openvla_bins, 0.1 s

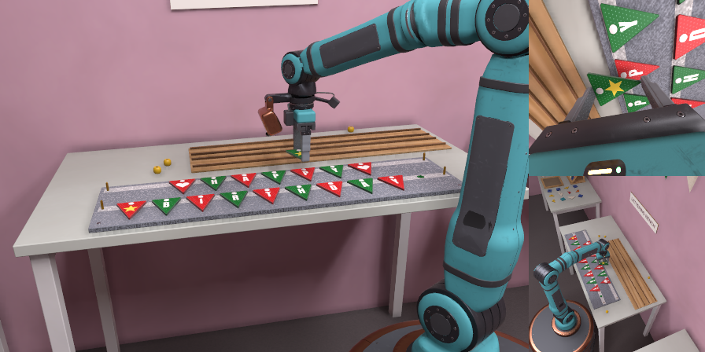R 99 -67 1302, 2 93 38, 17 37 -92, 82. Camera 499, -3 -93 -38

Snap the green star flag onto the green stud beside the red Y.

146 130 123 128 128 128 167
